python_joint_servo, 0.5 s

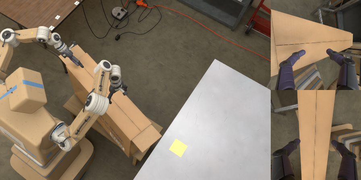R joints 154 17 -141 82 -84 53 -35, 427 -322 903, -5 -11 -99, -97 26 2, 90, tips 0 -54 146, 0 53 147. L joints 111 26 -88 86 -56 24 -117, 495 35 833, 9 -67 -74, -19 -74 64, 60, tips 0 38 146, 0 -38 146. Torso joints 254. Camera -148 -763 2411, 40 23 -89, 57 -82 5
right.servo_j([2.695, 0.294, -2.460, 1.432, -1.459, 0.926, -0.614])
right.gripper.move(0.090)
right.move_thumb(0.000, -0.054, 0.146)
right.move_index(0.000, 0.053, 0.147)
left.servo_j([1.945, 0.461, -1.542, 1.502, -0.975, 0.414, -2.038])
left.gripper.move(0.060)
left.move_thumb(0.000, 0.038, 0.146)
left.move_index(0.000, -0.038, 0.146)
torso.move(0.254)

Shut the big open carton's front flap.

right.servo_j([2.694, 0.293, -2.460, 1.431, -1.459, 0.926, -0.614])
right.move_index(0.000, 0.054, 0.147)
left.servo_j([2.125, 0.463, -1.547, 1.353, -1.101, 0.616, -2.096])
left.move_thumb(0.000, 0.039, 0.146)
